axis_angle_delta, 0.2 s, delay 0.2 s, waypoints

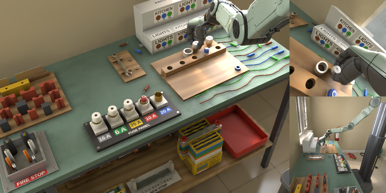R 724 -203 46, 0 0 -100, 100 0 0, 25, tips 20 34 148, 31 78 150, 8 78 150, -14 48 75. Base. Camera -283 536 975, 64 -29 -71, -47 -88 -6

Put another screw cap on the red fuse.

position: 0.0 0.0 3.0; rotation: -0.04 -0.48 -0.88 0.7; gripper: 1.0; thumb: 0.1 1.5 -0.4; index: -0.1 -0.9 -0.2; middle: -0.1 -0.8 -0.3; ring: 0.0 0.1 -0.4
base: 0.0 0.0 0.1
